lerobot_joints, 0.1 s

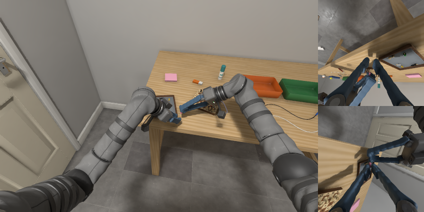R joints 52 10 -36 56 -125 99 140, 631 20 80, -10 80 -59, -48 48 73, 4. L joints 25 12 -25 103 62 -99 18, 594 48 47, 45 -44 -78, 71 71 0, 12. Camera 99 17 629, 68 15 -71, 21 -98 0
{"right_j1.pos": 51.5, "right_j2.pos": 10.3, "right_j3.pos": -35.5, "right_j4.pos": 55.8, "right_j5.pos": -125.2, "right_j6.pos": 99.3, "right_j7.pos": 139.8, "right_grip.pos": 3, "left_j1.pos": 24.9, "left_j2.pos": 11.7, "left_j3.pos": -24.8, "left_j4.pos": 103.3, "left_j5.pos": 62.2, "left_j6.pos": -98.7, "left_j7.pos": 18.0, "left_grip.pos": 10}

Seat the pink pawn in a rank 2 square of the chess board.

{"right_j1.pos": 51.4, "right_j2.pos": 10.8, "right_j3.pos": -35.7, "right_j4.pos": 57.5, "right_j5.pos": -126.4, "right_j6.pos": 98.5, "right_j7.pos": 141.4, "right_grip.pos": 3, "left_j1.pos": 25.8, "left_j2.pos": 11.7, "left_j3.pos": -24.8, "left_j4.pos": 102.8, "left_j5.pos": 63.4, "left_j6.pos": -101.2, "left_j7.pos": 19.9, "left_grip.pos": 10}
